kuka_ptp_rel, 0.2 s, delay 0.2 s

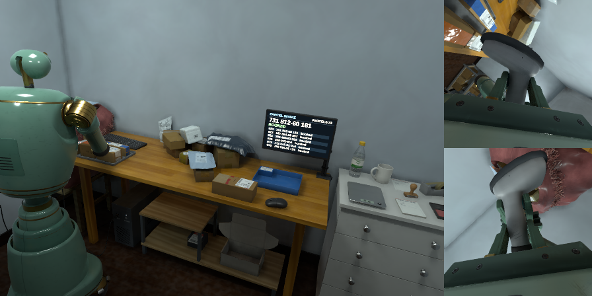R joints 43 -4 -40 111 30 -73 150, 548 108 317, 73 64 -23, -45 20 -87, 36. L joints 60 24 -27 71 141 -98 82, 586 95 293, -3 -98 -22, 46 -21 86, 39. Torso joints 288. Base. Camera -1092 -1000 786, 93 9 -37, 12 -99 6

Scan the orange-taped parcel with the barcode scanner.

R: PTP_REL {A1 -0.61, A2 -0.39, A3 -0.33, A4 0.69, A5 -0.58, A6 -0.59, A7 0.28}
R: GRIP(26.3)
L: PTP_REL {A1 -0.77, A2 0.70, A3 0.20, A4 1.42, A5 0.15, A6 0.28, A7 0.32}
L: GRIP(33.9)
